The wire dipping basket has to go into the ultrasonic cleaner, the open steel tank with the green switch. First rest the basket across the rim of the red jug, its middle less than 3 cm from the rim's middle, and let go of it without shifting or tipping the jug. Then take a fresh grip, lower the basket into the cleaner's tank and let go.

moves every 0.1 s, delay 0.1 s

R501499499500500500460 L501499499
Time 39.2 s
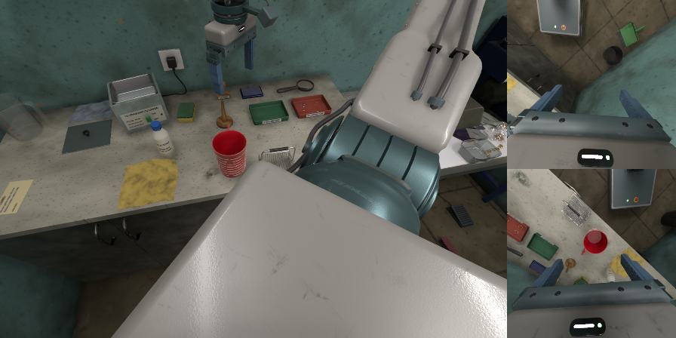C554 R491581376500600500447500415110e581519370 L369571206500600500447500415110e420467148

R502503498500499499460
R504509498500496496460
R508519497501492492500
R512530496501488488500
R515538494501485486467
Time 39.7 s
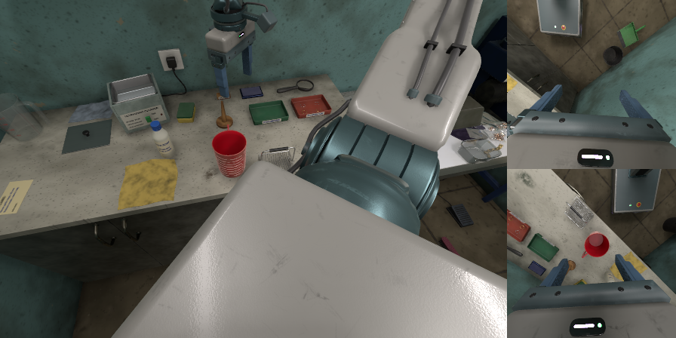C554 R492585376505600500451503413078e579516370 L369571206500600500447500415110e419467148

R518543494501483484500
R520544494501483483500
R522544494501482483500
R523544494501482483500
R524545494501482483500
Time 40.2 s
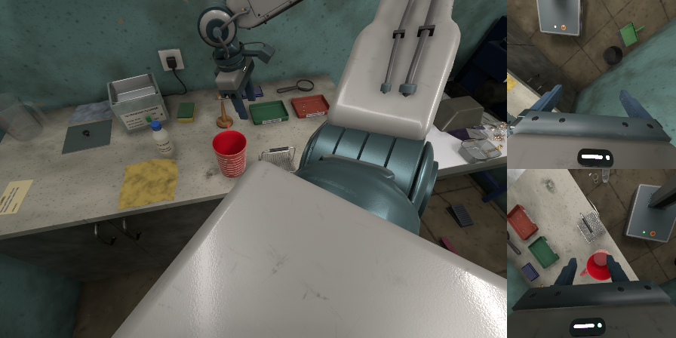C554 R500603374527596506474513404056e566507373 L369571206500600500447500415110e420467148

R524545495501482483500
R525544495501482483500
R526544495501482483500
R528543495501483483500
R526538496501485485500
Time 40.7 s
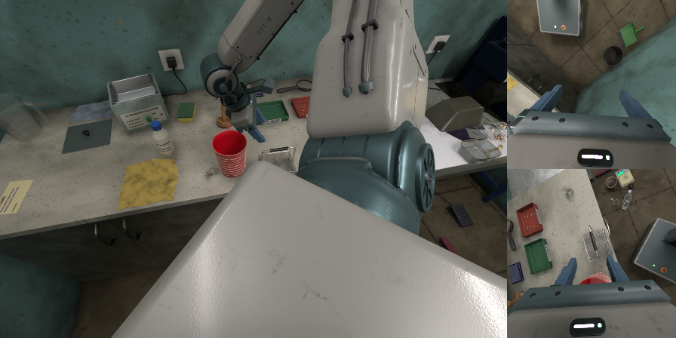C554 R509621372546587516503517402056e543503377 L369571206500600500447500415110e420467148

R521531496500488488500
R515520497500492492500
R509510498500495496500
hold
R502500499
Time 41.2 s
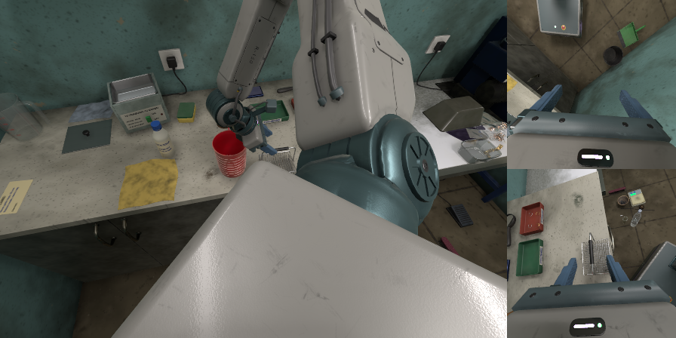C554 R516632371555580524518516403056e525509380 L369571206500600500447500415110e420467148

hold
hold
hold
hold
hold
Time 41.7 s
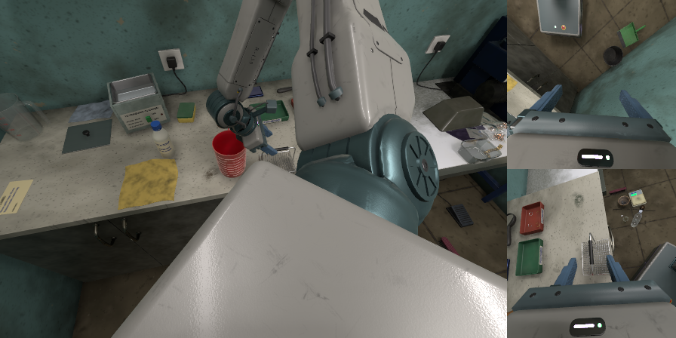C554 R516632371555580524519516403056e525509380 L369571206500600500447500415110e420467148

R502498499
hold
R502498499
hold
hold
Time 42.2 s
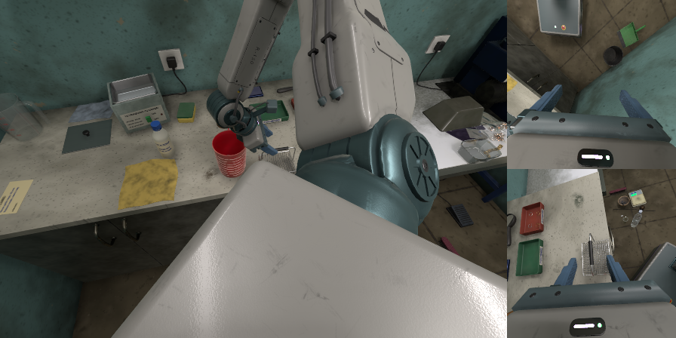C554 R516632371555580524519516403056e525509380 L369571206500600500447500415110e420467148

R505505501500500500489
R510513504
R518525508
R524533511
R524533511
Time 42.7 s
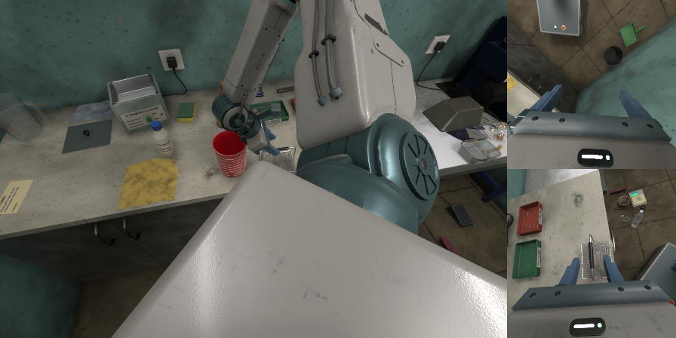C554 R520636373555580524519516403045e528513382 L369571206500600500447500415110e420467148

R521527509
R513517505
hold
hold
R501499499500500500460
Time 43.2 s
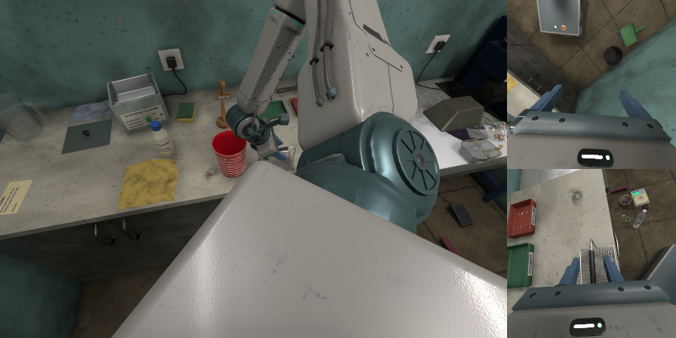C554 R526646376555580524519516403045e533522385 L369571206500600500447500415110e420467148

R501499499500500500460
R501499499500500501460
hold
R501499499500500500474
hold
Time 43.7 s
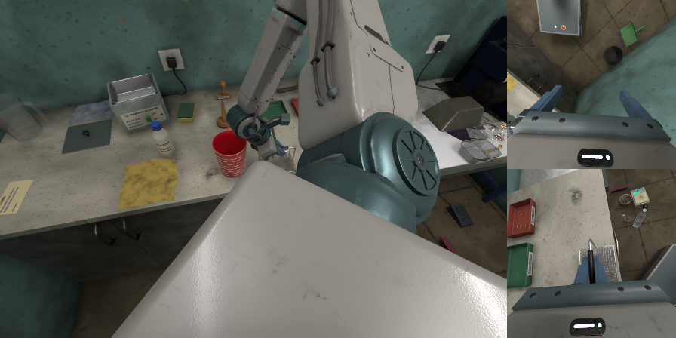C554 R526646376555580524519516403009e535523385 L369571206500600500447500415110e420467148

R500497499
R500489498
R500477497500501500500
R499460493500504501500
R498446489500508501500
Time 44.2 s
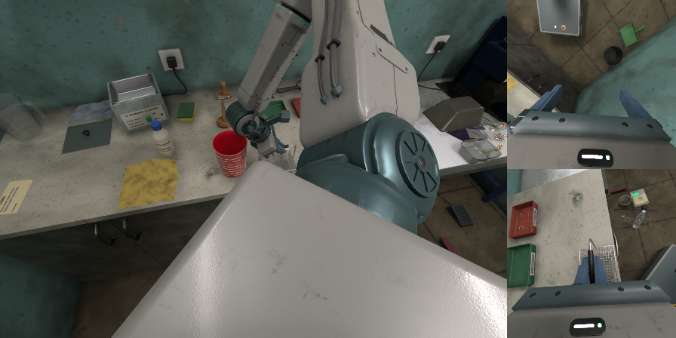C554 R526642376555580523518516403009e538522385 L369571206500600500447500415110e420467148

R497440486500514500500
R495441485500519499500
R494447486500522499500
R492453487500524499500
R491458489500525499500
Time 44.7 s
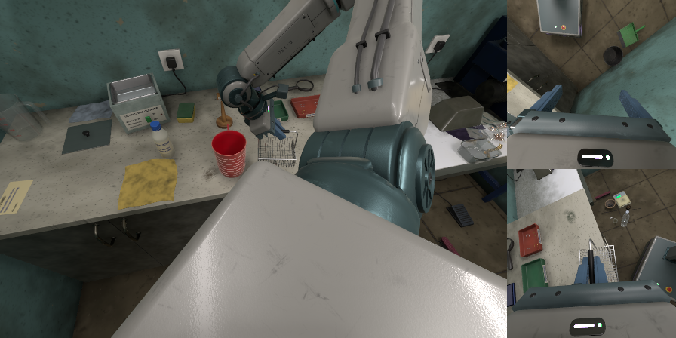C554 R523620371558580511497516401009e558519381 L369571206500600500447500415110e419467148

R490461491500525499500
R488464492500525500500
R486468494500525500500
R483472496500525500500 L501499498
R480476498500525500500
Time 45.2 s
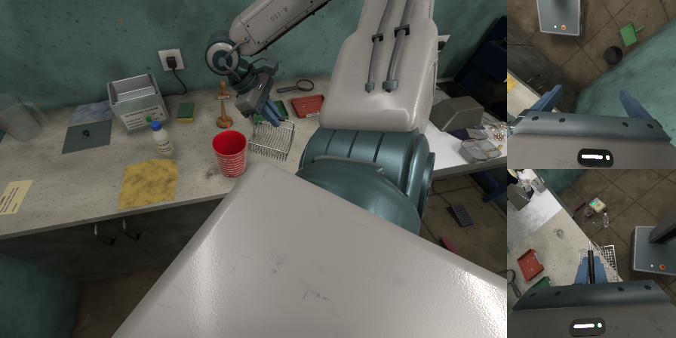C554 R518606368559580490464516408009e561512377 L369571206500600500447500415110e419467148

R476481501500524500500
R473485503500524500500
R470489504500525500500
R468493506500525500500
R465498507501525500500
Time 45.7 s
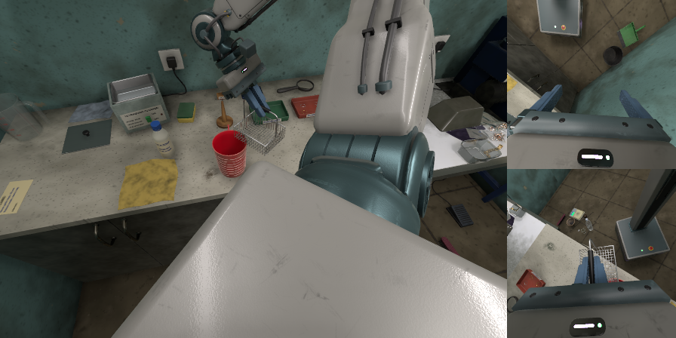C554 R508600369553580471435516426009e552501374 L369571206500600500447500415110e420467148

R462502508501524501500
R459506508501524501500
R458510509500523501500
R462514507500519500500
R469515506500514500500
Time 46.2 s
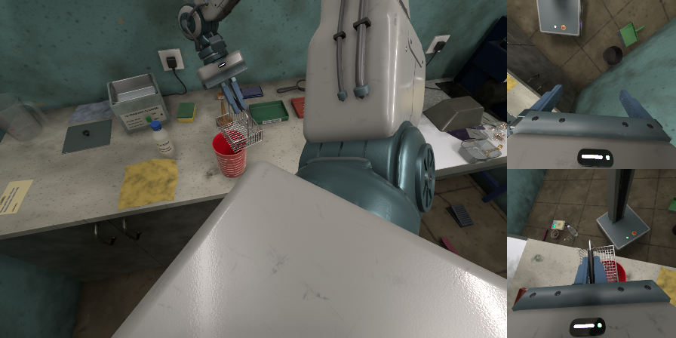C554 R492602372540580455414516451009e534495373 L369571206500600500447500415110e420467148

R480511503
hold
hold
hold
hold
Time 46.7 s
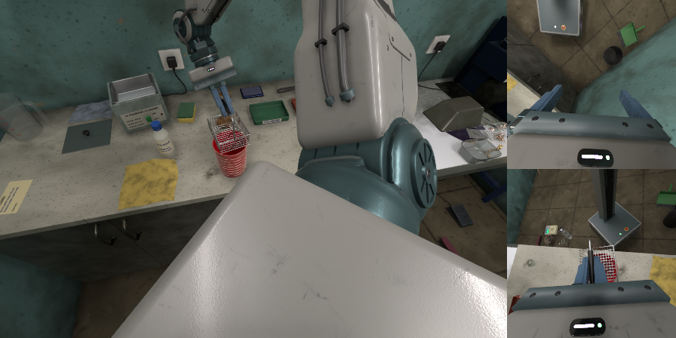C554 R486605373536580452410516459009e524496373 L369571206500600500447500415110e420467148

hold
R500505499
R500510499
R501513499
R501513499
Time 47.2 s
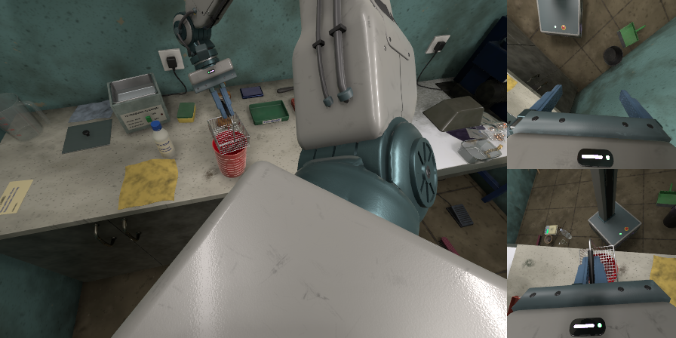C554 R486608373536580452410516459009e522497373 L369571206500600500447500415110e420467148

R501511500
R501509499501500500540
R500506499501500500540
R500502499501500500540
R501500499500500500537
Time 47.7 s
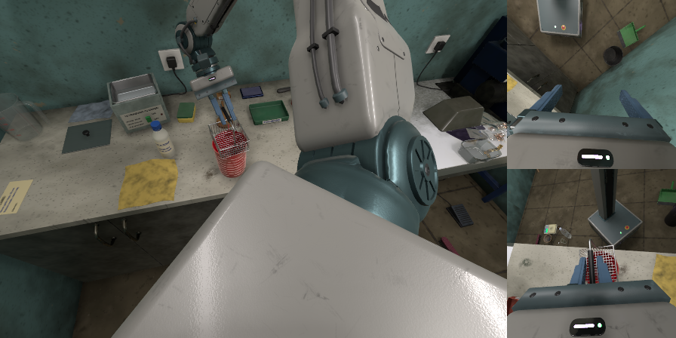C554 R485612373536580452410516459030e519499374 L369571206500600500447500415110e420467148

hold
hold
hold
hold
R501498499500500501500
R501497501500500503500
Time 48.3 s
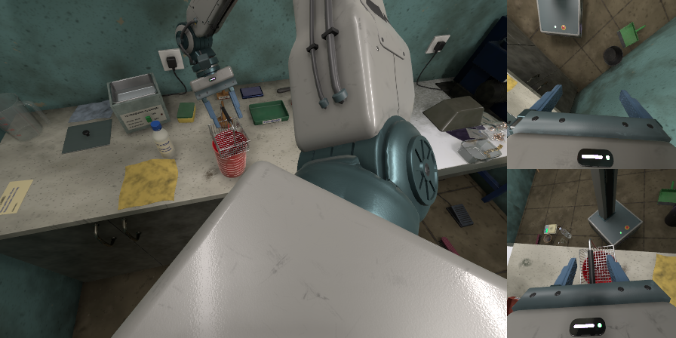C554 R486612373536580452410516459056e519499374 L369571206500600500447500415110e420467148

R501495502499500506500
R501493504498501511500
R501492504497501516500
R501492504496501519500
R500492505496501521500
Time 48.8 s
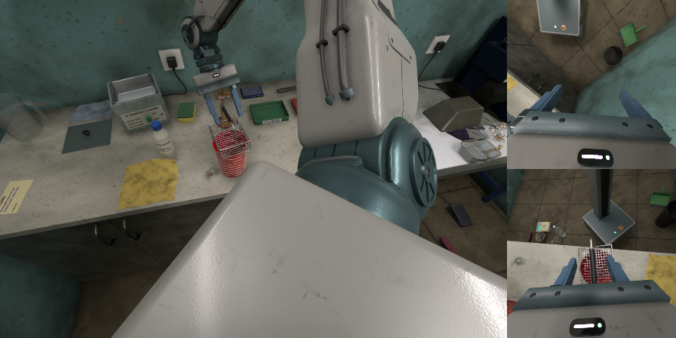C554 R486611374528582450409506460056e528500376 L369571206500600500447500415110e420467148

R499491505496501521500
R499491505496501522500
R499490504496501522500
R499490504496500522500
R500490504496500521500
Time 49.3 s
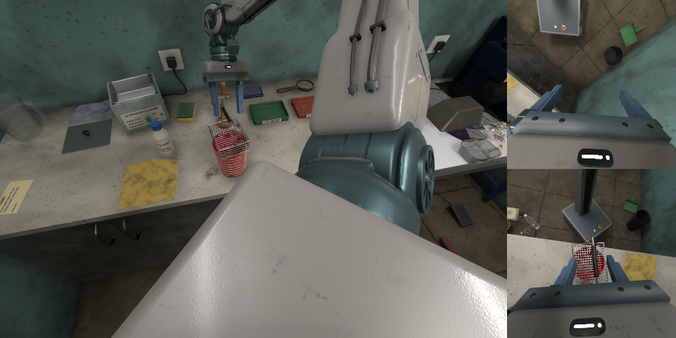C554 R485608377502584445411477462056e552508378 L369571206500600500447500415110e420467148

R500490504496501520500
R500490504496501517500
R501491503497501513500
R501493502498500508500
hold
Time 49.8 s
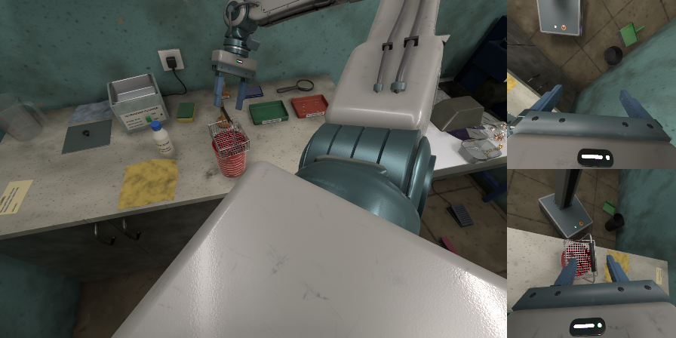C554 R484604379480578441419453464056e572527378 L369571206500600500447500415110e419467148

hold
hold
hold
hold
hold
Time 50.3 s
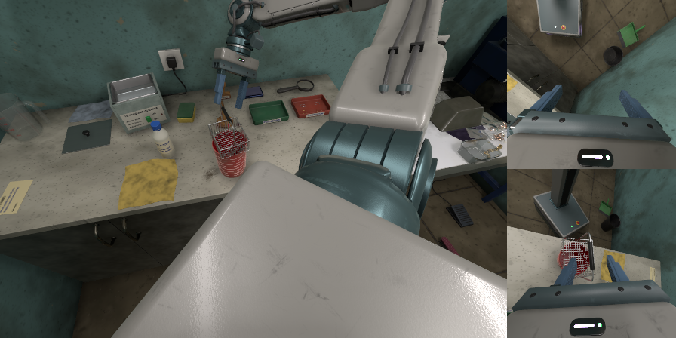C554 R485603380478577440421450465056e575530377 L369571206500600500447500415110e420467148

hold
hold
R501498497
hold
hold
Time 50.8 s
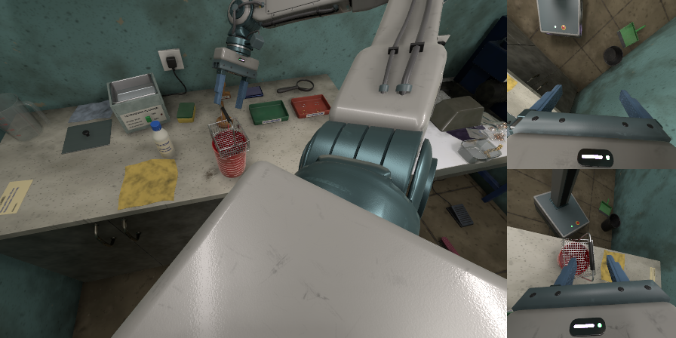C554 R485603379478577440421450465056e575530377 L369571206500600500447500415110e420467148

R502499498
hold
hold
hold
R499506492501500500489
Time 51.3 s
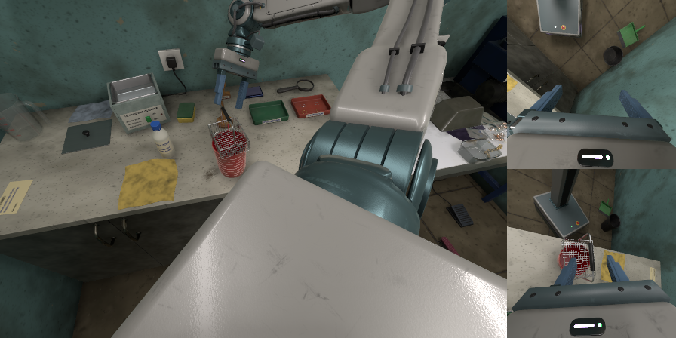C554 R485603379478577440421450465056e575531377 L369571206500600500447500415110e420467148

R496514486
R494521481
R494522480
R495516485
R498508491
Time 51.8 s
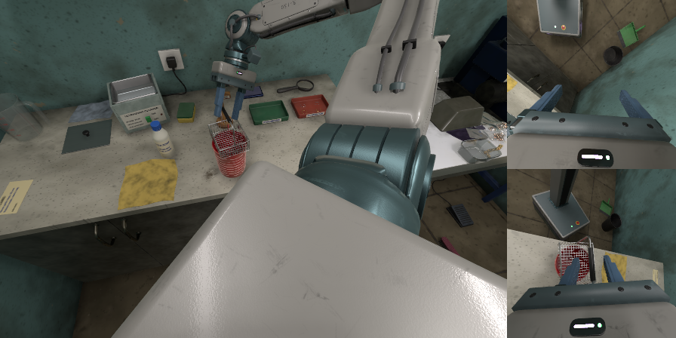C554 R483610374478577440421450464045e572529378 L369571206500600500447500415110e420467148

hold
R501500498500500500460
R501499498500500500460
R501499499500500500476
hold
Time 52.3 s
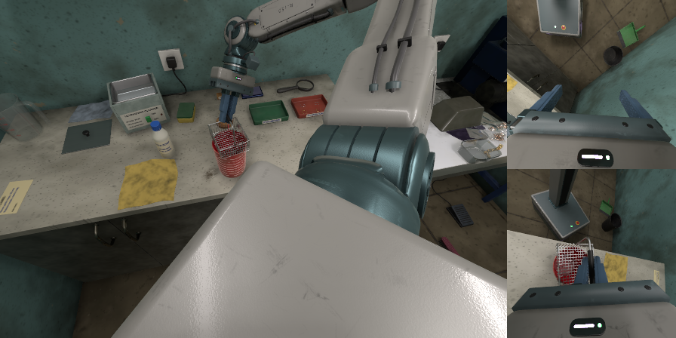C554 R482612373478577440421450464009e570527379 L369571206500600500447500415110e419467148

R501497499
R501489499
R502480501500502500500
R499473506500507500500
R496472511500513501500
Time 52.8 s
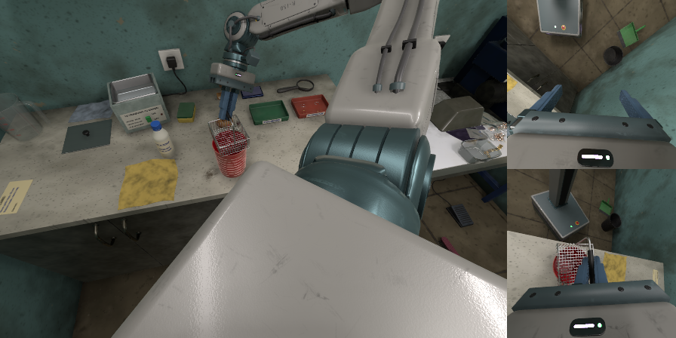C554 R482608373478577441421450465009e572529378 L369571206500600500447500415110e420467148

R490476515500518501500
R485482518500521501500e519573495
R480488520500523500500e507572496 Le500499502
R475491522500524500500
R469492526500525500500
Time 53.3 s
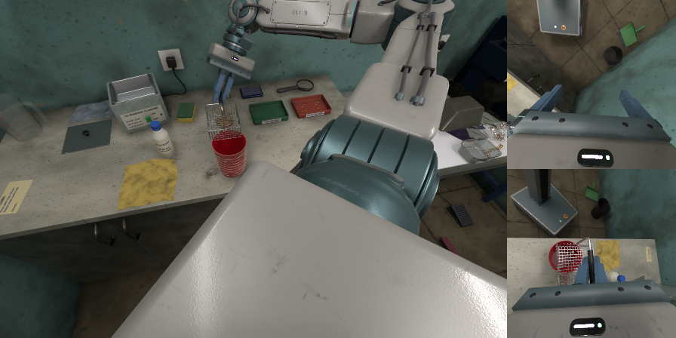C554 R477601380463577448414450486009e581552376 L369570206500600500447500415110e419467148

R463493529500525501500
R457494532500525501500
R451495534500525501500
R446496537500526500500
R441497540500526500500
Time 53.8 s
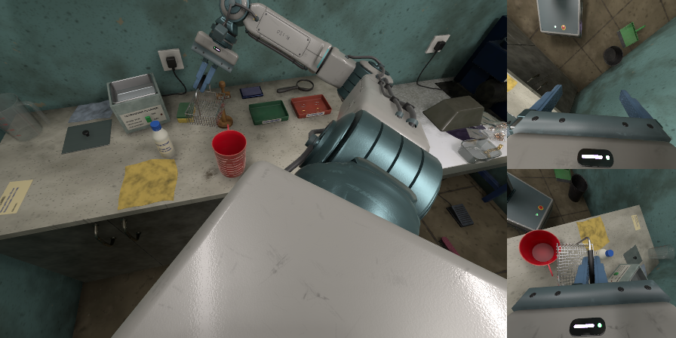C554 R461599393448577464415450516009e569585375 L369571206500600500447500415110e419467148

R438497541500525500500
R437497541501524501500
R437497541501523500500
R438498541501523500500
R438499541501522500500
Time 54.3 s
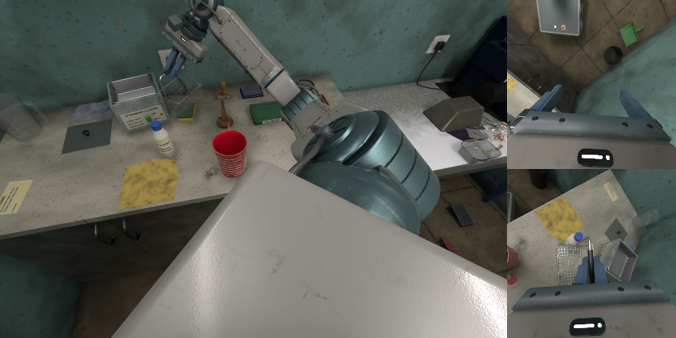C554 R437598410439577483425450543009e536603374 L369571206500600500447500415110e420467148

R438499541501522500500
R437500541501522500500
R438500541501522500500
R438501540501523500500
R439502540501524500500
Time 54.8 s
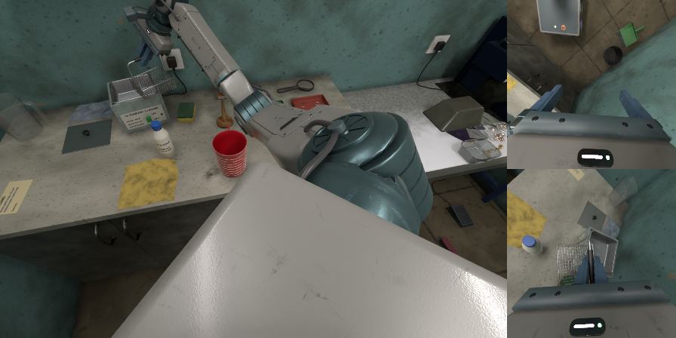C554 R411599427436577501441451564009e504602370 L369571206500600500447500415110e420467148

R441504540502523500500
R445505538502521500500
R456507530502515500500
R469508521501510500500
R484506512
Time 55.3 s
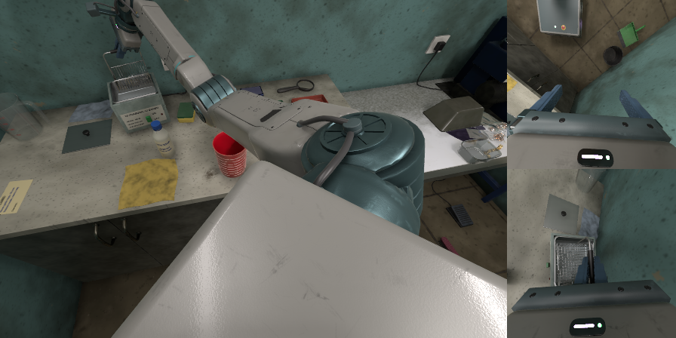C554 R389601441439577519461450578009e481589366 L369571206500600500447500415110e421467148

hold
R500501502501501500500
hold
hold
hold
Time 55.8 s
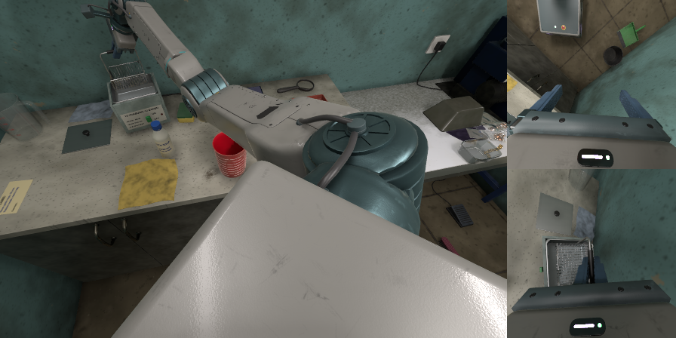C554 R386602443440577522464450578009e476584365 L369571206500600500447500415110e420467147

hold
hold
R502498500
R502498501
hold
hold
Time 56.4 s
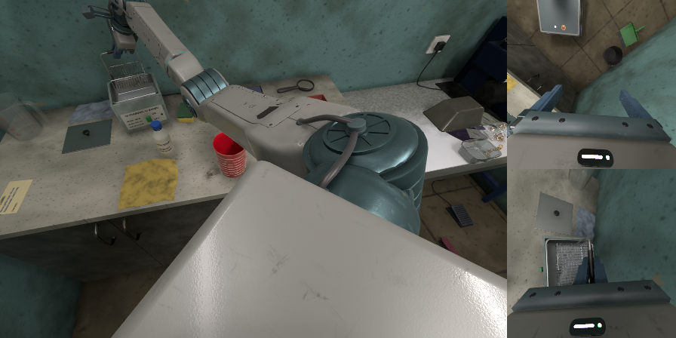C554 R386603444440577522464450578009e476584365 L369571206500600500447500415110e420467148

hold
hold
R501506499
R501515499
R500527499500499501500
R499536499
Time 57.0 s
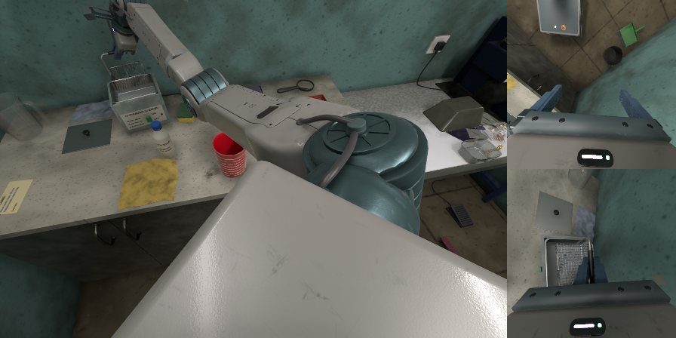C554 R386604444440577522463450578009e476585365 L369571206500600500447500415110e420467148

R499542499
R499543499
R500536499
R501528499
R501519498
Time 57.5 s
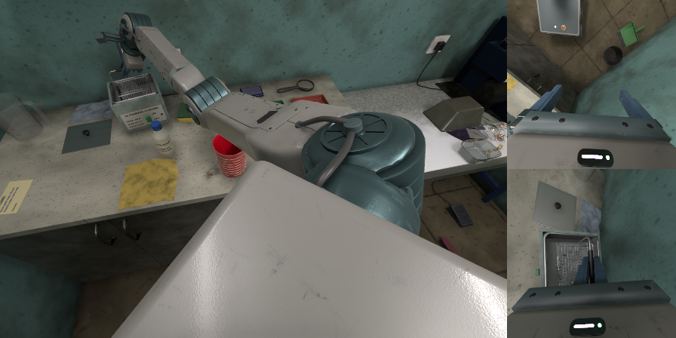C554 R385620444439577521463449578009e477589364 L369571206500600500447500415110e420467147

R501514498499500500540
R501507499500500500540
R501503499500500500540
R502500499500500500540
R502499499500500500540
